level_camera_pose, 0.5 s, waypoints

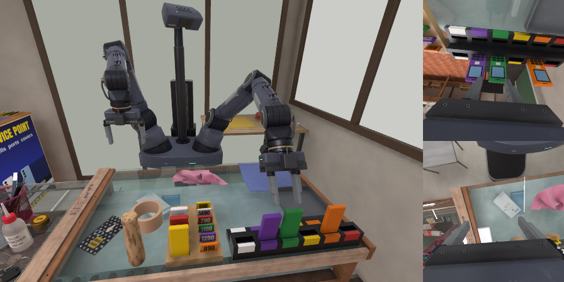R -319 304 690, 0 100 0, 100 0 8, 110. L 200 335 401, 8 82 -57, 99 0 13, 49. Base. Camera 1405, 1 40 92, 100 -2 0
R420576422500600500600500508110 L550584350508582443599500513049 B500500500

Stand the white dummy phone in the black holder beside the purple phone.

R420576423500600500600500508110 L503583356508582443599500513057
